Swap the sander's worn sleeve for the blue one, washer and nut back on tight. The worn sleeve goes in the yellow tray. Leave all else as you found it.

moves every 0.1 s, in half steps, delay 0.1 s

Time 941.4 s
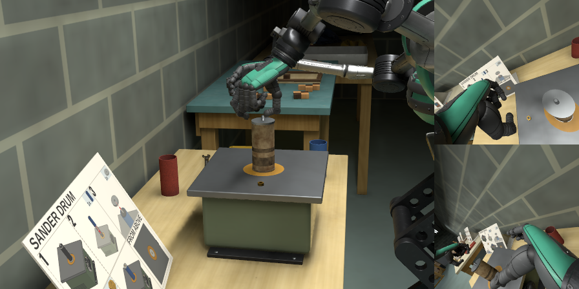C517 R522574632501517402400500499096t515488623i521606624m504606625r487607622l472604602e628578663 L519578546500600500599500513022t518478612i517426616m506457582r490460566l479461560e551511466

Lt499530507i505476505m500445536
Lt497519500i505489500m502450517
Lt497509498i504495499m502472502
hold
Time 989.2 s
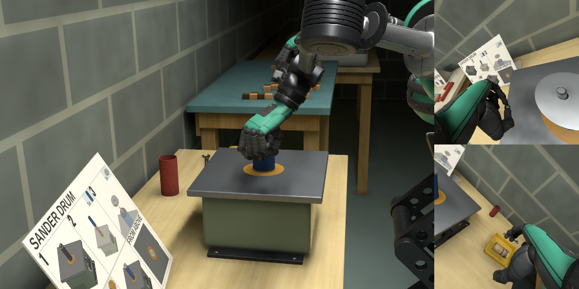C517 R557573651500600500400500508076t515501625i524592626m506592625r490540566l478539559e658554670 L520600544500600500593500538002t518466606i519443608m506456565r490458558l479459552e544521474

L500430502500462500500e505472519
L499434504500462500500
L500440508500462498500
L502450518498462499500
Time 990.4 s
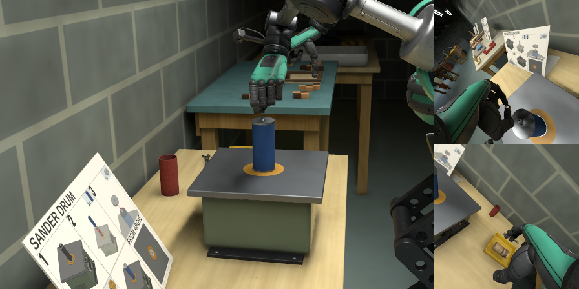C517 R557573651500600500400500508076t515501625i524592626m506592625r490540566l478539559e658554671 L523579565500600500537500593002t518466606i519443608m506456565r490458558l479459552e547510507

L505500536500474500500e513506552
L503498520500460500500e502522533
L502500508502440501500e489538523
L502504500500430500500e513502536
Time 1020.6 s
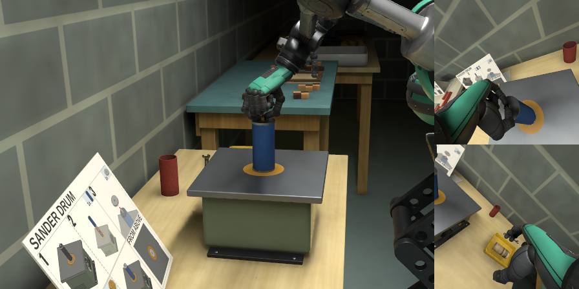C517 R557573651500600500400500508076t515501625i524592626m506592625r490540566l478539559e658554670 L524586571500600500598500518002t519466606i518443608m507456563r490459557l479460552e547507495

L503502497502618500500
L503502497502612500500
L503502497502602500500r500498499e507532428
L503502497502594500500
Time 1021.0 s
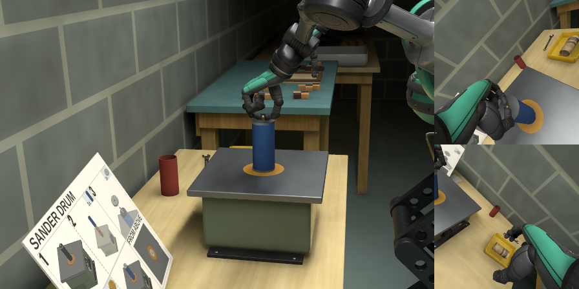C517 R557573651500600500400500508076t515501625i524592626m506592625r490540566l478539559e658554670 L523586571500600500576500435002t518466606i518442608m507455562r490458556l478459551e548513472

L503502497502588500500
L503502497502584500500e492546475
L501502498502584500500
L502500500500588498500
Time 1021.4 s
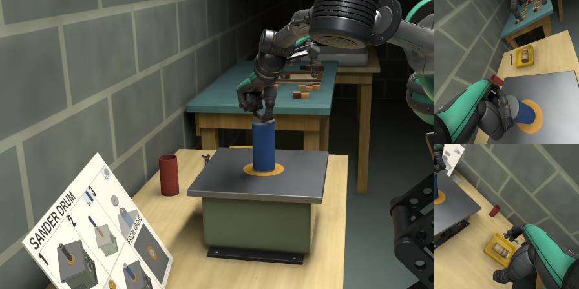C517 R557573651500600500400500508076t515501625i524592626m506592625r490540566l478539559e658554670 L523586571500600500533500406002t518465606i518442609m507455562r490457556l478459551e547518468

L502500500500592498500e476562520
L502500500501600498500
L502500500501610498500e474548562
L504500499501616498500i502512493
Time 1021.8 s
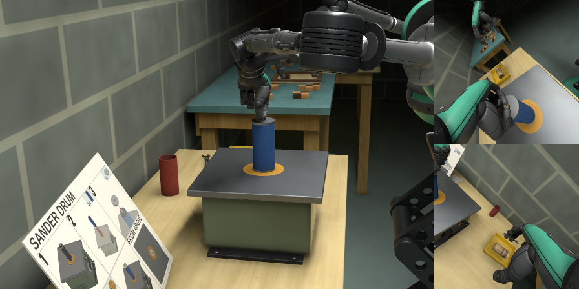C517 R557573651500600500400500508076t515501625i524592626m506592625r490540566l478539559e658554670 L523586572500600499471499404002t517465606i518442609m507455562r490457556l478459551e543530472

L504500501502618500500e479526604
L504500501502616500500
L504500499500616500500e496506616
L504500499500616498500
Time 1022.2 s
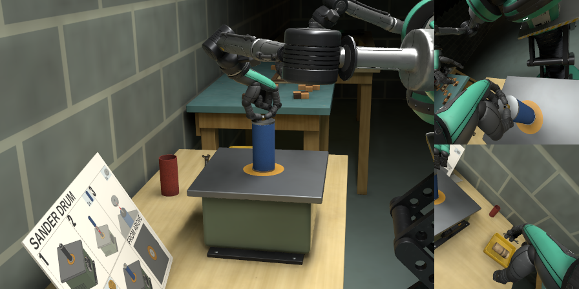C517 R557573651500600500400500508076t515501625i524592626m506592625r490540566l478539559e658554670 L524586572500600500411500454002t517466606i518442609m507455562r490457556l478459551e539537490

L504500501498614500500e514494604
L504500501498580500500
L502498501498538500500
L502500500
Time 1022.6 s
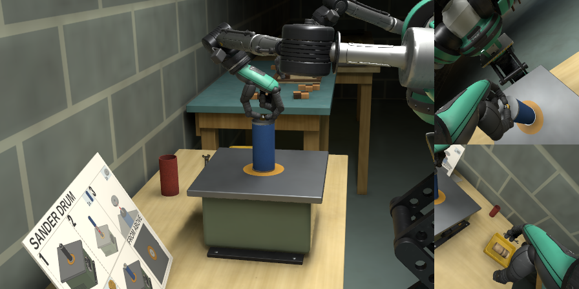C517 R557573651500600500400500508076t515501625i524592626m506592625r490540566l478539559e658554670 L525586572500600500403500525003t517466606i518443609m507455562r490457556l478459551e540536510

hold
hold
Lt500495497i501506496
Lt500499500i500501500
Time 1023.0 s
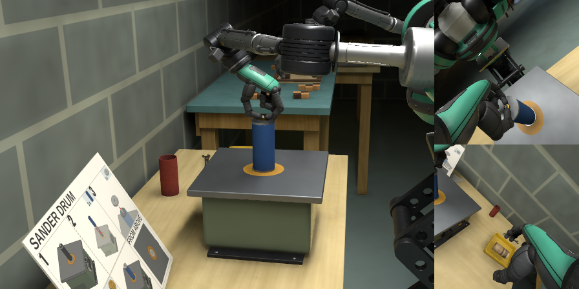C517 R557573651500600500400500508076t515501625i524592626m506592625r490540566l478539559e658554670 L525586572501600500404501529003t517467607i518443609m507455562r490457556l478459551e541537511

Lt500501500i500499500
Lt500502500i500498500
Lt500503500i500497499
Lt500503500i500497500
Lt500506500i499493500m500501503r500502502l500501501
Li499494500m500501506r500501504l500501503
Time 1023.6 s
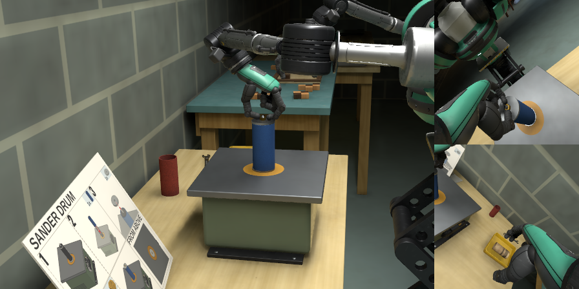C517 R557573651500600500400500508076t515501625i524592626m506592625r490540566l478539559e658554670 L525586572500600500404500529008t517470607i518439608m507455563r490457556l478459551e541537511

Lt500501500r500502507l501502507
Lm500500506
L500498500500482500500m500500506r500500504l500500503
L498500500500442502500r500500502l500500502
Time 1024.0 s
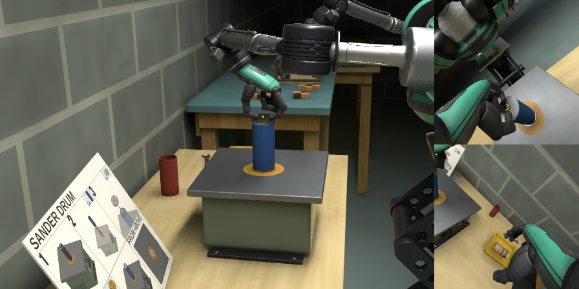C517 R557573651500600500400500508076t515501625i524592626m506592625r490540566l478539559e658554670 L525586572500600500404500528012t517472607i517434608m507456570r490459563l479461557e541537511

L496500499500404502500r500500502l500500502e487500417
L495500497500386500500m500500501r500501503
L497498497502384500500r500500502e498492385
L500500498502384500500r500501501
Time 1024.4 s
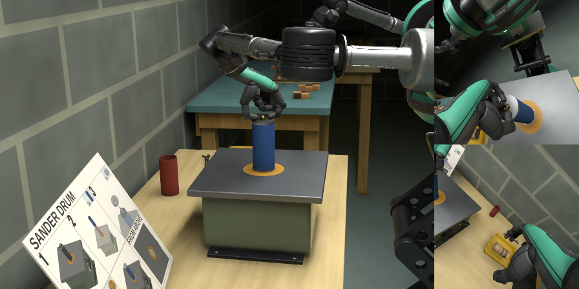C517 R557573651500600500400500508076t515501625i524592626m506592625r490540566l478539559e658554670 L524587572500600499406499465012t517472607i517434608m507456573r490459565l479461559e539537497

L500498498502382500500e516478389
L500500498502382500500
L499498496502386501500e529454417
L501500498502396501500
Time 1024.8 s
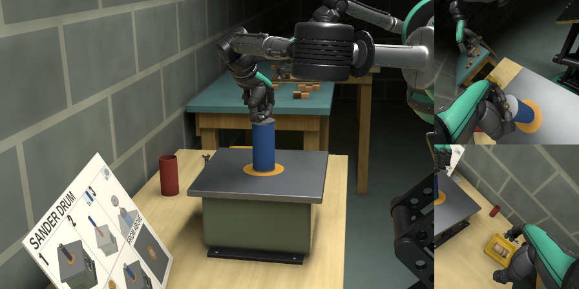C517 R557573651500600500400500508076t515501625i524592626m506592625r490540566l478539559e658554670 L523586571500600499461499408012t517472607i517434608m507456574r490460566l479461559e541533476

L501500498502404501500e531422468
L501500498500412500500
L501500498500418500500
L501500498500420500500
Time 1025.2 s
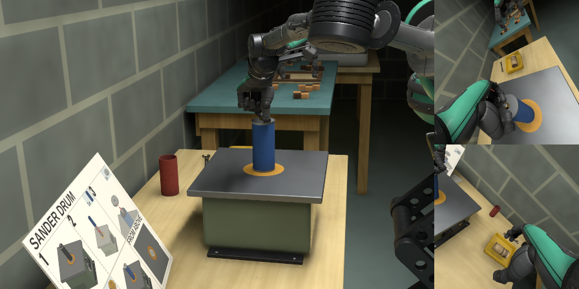C517 R557573651500600500400500508076t515501625i524592626m506592625r490540566l478539559e658554670 L523586571500600500531500405012t517472607i517434608m507456574r490460566l479461559e548515468

L501500498500418500500e508466523
L501500498499414502500e491502521
L500500500499408502500
L500500498499396502500
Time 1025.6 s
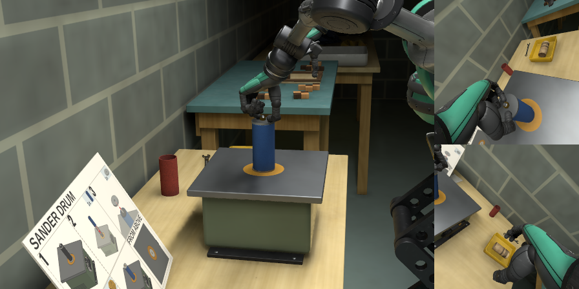C517 R557573651500600500400500508076t515501625i524592626m506592625r490540566l478539559e658554671 L524586570500600500573500432012t517472607i517434608m507456574r490460566l479461559e549511471

L500500500498388500500e492472593
L502500501498384500500
L502498501498382500500e497488612
L504500501498382500500
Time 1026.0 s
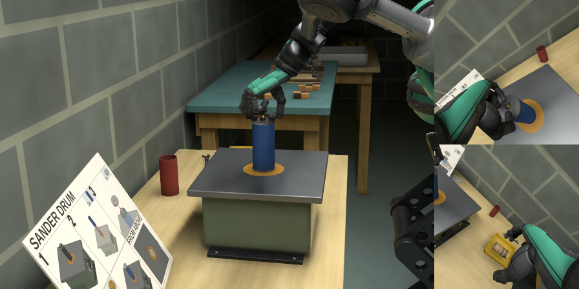C517 R557573651500600500400500508076t515501625i524592626m506592625r490540566l478539559e658554670 L524586570500600501600500501012t517472607i517434608m507456574r490460566l479461559e547508487

L504500501498382500500e501514603
L505500503498382499500e506518598
L505498503498384499500e509520586
L505498505498384499500
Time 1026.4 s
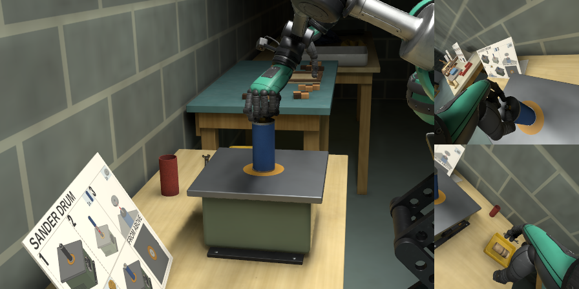C517 R557573651500600500400500508076t515501625i524592626m506592625r490540566l478539559e658554670 L524586571499600501568500573012t517472607i517434608m507456574r490460566l479461559e548509507

L505502505498390499500
L503500505500412498500e492548533
L502500501500434498500e500524523
L502502500500446498500e528474538
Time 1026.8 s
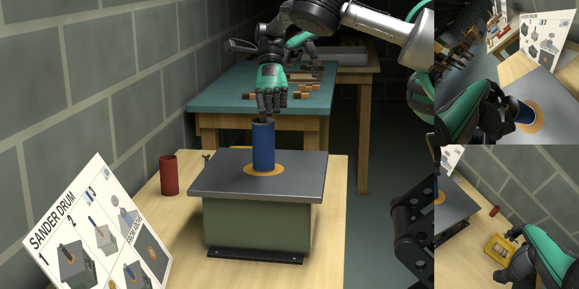C517 R557573651500600500400500508076t515501625i524592626m506592625r490540566l478539559e658554671 L525586571500600500506500600012t517472607i517434608m507456574r490460566l479461559e548517519

L500500500500450500500e554442559
L499496502500466502500
L498498500500484500500e518486516
L500500498
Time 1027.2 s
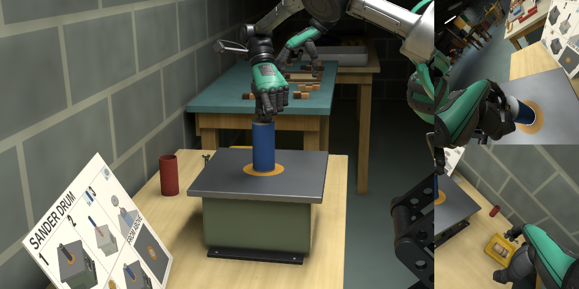C517 R557573651500600500400500508076t515501625i524592626m506592625r490540566l478539559e658554670 L525586572500600500477500597012t517472606i517434608m507456574r490460566l479461559e555511527

hold
hold
Lt500495500i501506500
hold
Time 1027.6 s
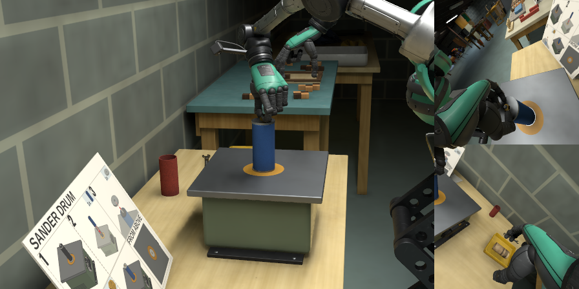C517 R557573651500600500400500508076t515501625i524592626m506592625r490540566l478539559e658554671 L525586571500600500476500597012t517472607i517434608m507456574r490460566l479461559e555510528

hold
Li500506500
Lt500499500i500505500
Lt500502500i500506500
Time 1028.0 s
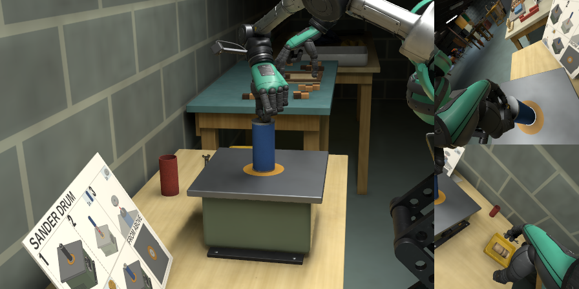C517 R557573651500600500400500508076t515501625i524592626m506592625r490540566l478539559e658554671 L525586571500600500476500597003t517467607i518441609m507456574r490460566l479461559e555510528

Lt501499498i501504497
Lt502488493i503512491m500500498r500499498l500500498
Lt503479487i505518485m500500497r500500497
Lt503477486i505521483m500500497l501500497
L500500500500520500500t503477486i506523483m500500497r500500497e495498489
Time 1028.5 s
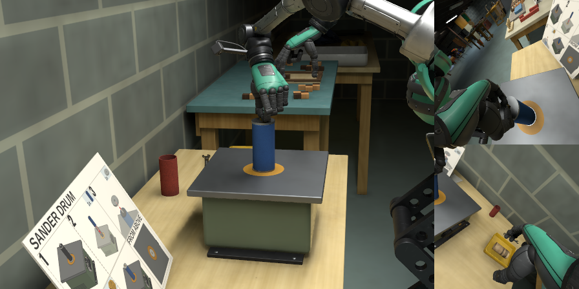C517 R557573651500600500400500508076t515501625i524592626m506592625r490540566l478539559e658554670 L525586571500600500476500597002t518466606i518443608m507456571r490460564l478461558e555510527

L501502498500560500500t503476485m500500497r500500497l501499498e483498465
L501502496502596500500i506524482m500500497l501499498e467506442
L499502496502612500500m500500497r500500497l500500498e469502434
L499502496500614500500m500500497l500500498
